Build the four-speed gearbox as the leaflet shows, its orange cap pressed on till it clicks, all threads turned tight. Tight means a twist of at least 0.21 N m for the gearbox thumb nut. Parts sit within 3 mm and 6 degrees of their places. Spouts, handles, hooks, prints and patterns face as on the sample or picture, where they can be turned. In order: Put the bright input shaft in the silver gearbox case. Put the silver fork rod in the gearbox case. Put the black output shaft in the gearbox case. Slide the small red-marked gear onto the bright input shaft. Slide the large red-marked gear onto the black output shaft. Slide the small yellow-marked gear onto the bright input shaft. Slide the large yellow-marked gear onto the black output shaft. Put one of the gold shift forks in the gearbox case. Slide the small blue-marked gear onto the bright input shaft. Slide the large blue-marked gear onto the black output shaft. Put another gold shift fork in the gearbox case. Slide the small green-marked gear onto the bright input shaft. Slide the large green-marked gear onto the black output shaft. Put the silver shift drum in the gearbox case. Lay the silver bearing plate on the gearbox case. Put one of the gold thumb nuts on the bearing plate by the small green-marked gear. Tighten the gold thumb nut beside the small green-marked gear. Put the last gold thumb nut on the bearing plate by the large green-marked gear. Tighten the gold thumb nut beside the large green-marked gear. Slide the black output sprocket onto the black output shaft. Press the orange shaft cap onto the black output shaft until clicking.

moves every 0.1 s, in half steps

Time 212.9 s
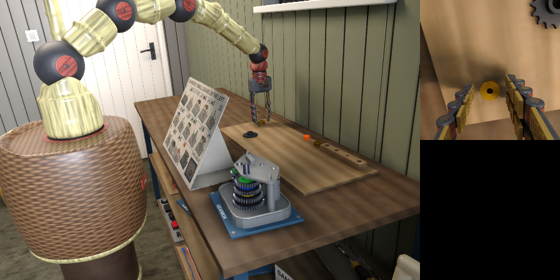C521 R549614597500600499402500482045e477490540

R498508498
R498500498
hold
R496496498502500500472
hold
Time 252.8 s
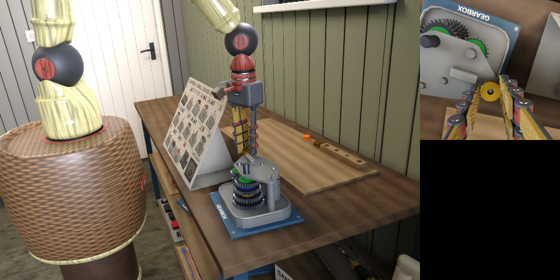C521 R518587456499600500438500578028e451436467

R496496500502392500500
R498496500500390500500
R498498500500390500500
R500498500500396498488
R500496500500434498500
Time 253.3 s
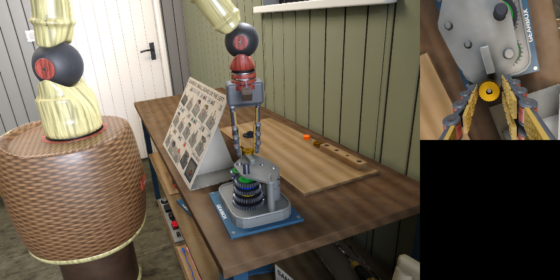C521 R517587456499600501401499490032e451436467

R498496500500476500500
R498496500500496500500
hold
R498496498500500500495
hold
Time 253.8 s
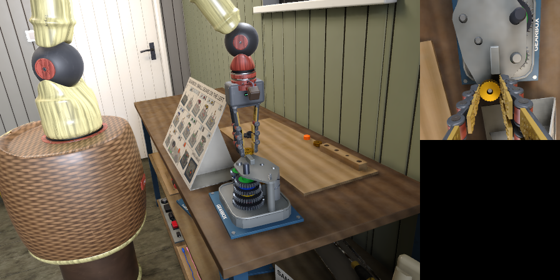C521 R517587456499600500402499478027e451436467

R498496498500508500500
R498496498500548500500
R498496498500588500500
R498496498500606500500
R496496498500610500500
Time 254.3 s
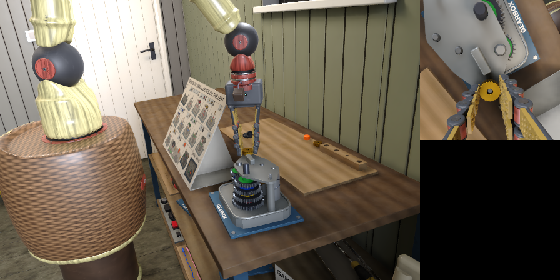C521 R518587456499600501405499532027e451436467

R496496498500612500500
R496496498500604502510
R496496500500566502509
R496496500500518500500
R496496500500460500500
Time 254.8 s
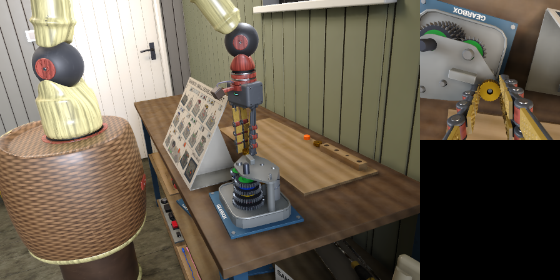C521 R518587456500600501448499586027e451436467

R496496500500412500500
R496496500500390500500
R496496498500388500500
R498496500500388500500
R498498500500396500488
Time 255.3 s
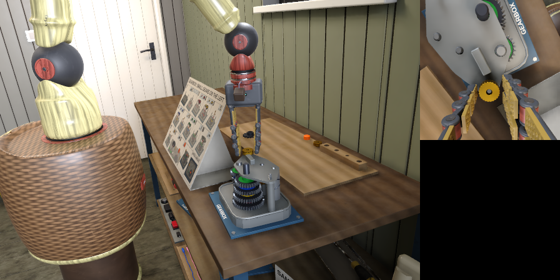C521 R517587456499600501400499509036e451436467

R498498500500434500500
R498498500500476498500
R496496500500496500500
R498496500500506500500
R498496500500546500495
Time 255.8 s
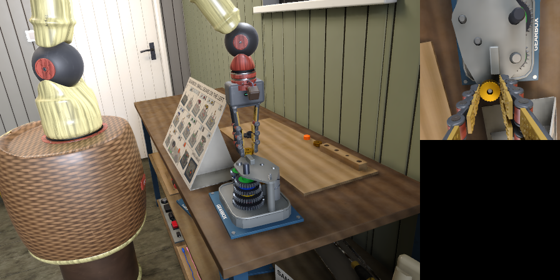C521 R517587456499600500402499481027e451436467

R498496500500588500500
R498496500500608500500
R496496500500610500500
R496496500500612500500
R496496500500604500510
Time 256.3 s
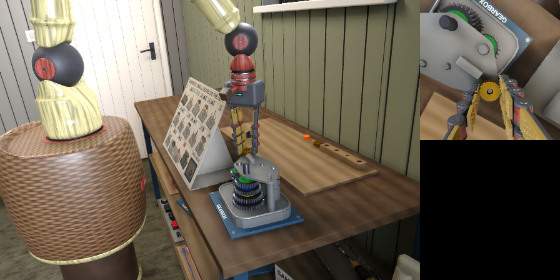C521 R518587456499600500427499568027e451436467

R496496500500566500509
R496496500500518500500
R496496500500458500500
R498496500500412500500
R500498500500392500500
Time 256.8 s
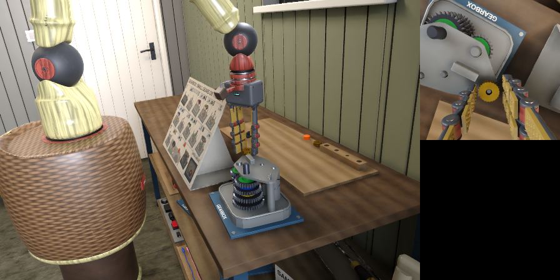C521 R517587456499600500424499565036e451436467

R500498498500390500500
R498498498500390500500
R498496500500396500488
R498496500502434500500
R498496500502476500500
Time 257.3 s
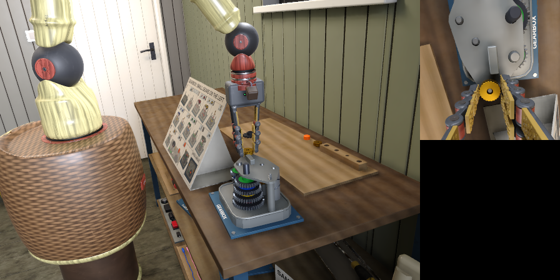C521 R518587456499600500402499481028e452436467

R496498498500496500500
R496498500500506500500
R496498500500546500495
R496498500500588500500
R496498500500608500500
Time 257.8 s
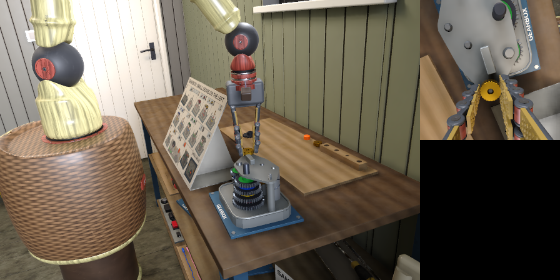C521 R518587456499600501401499512027e451436467

R496498500500612500500
R496498500500614502500
R496498500500606502510
R494498500500568502508
R494498500500518500500
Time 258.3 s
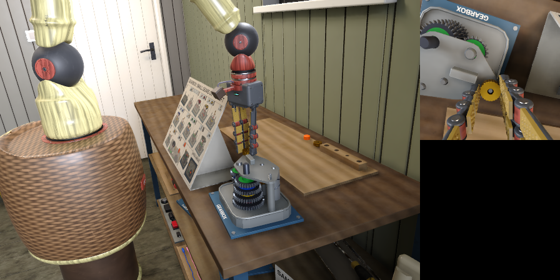C521 R518587456499600500448499585027e451436467

R496498502500460500500
R496498502500414500500
R498496500500394500500
R498496498500390500500
R500496498500388500500
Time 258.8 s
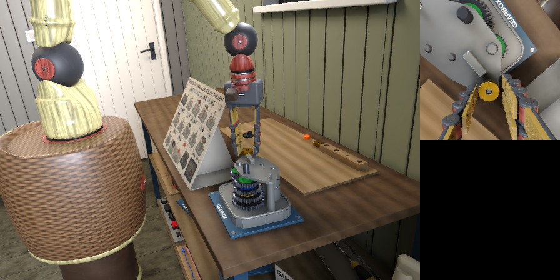C521 R517587456499600500404499530035e451436467

R498498500500396500488
R498498500500434500500
R498496500502476500500
R498496500502496500500
R498496498500506500500
